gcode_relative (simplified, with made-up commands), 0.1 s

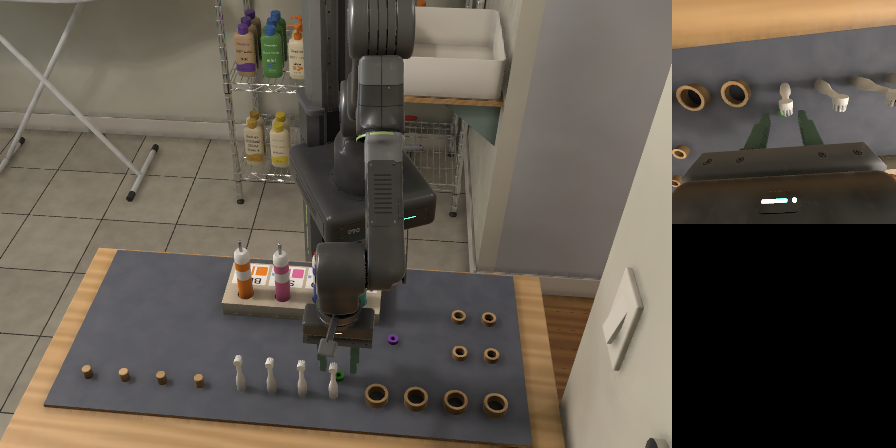R 541 -237 46, -1 0 -100, -43 -90 0, 40. Base. Camera 1273 -495 1026, -72 25 -65, 33 94 0

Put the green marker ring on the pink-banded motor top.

G91 G1 X-0.2 Y-0.1 Z-1.0
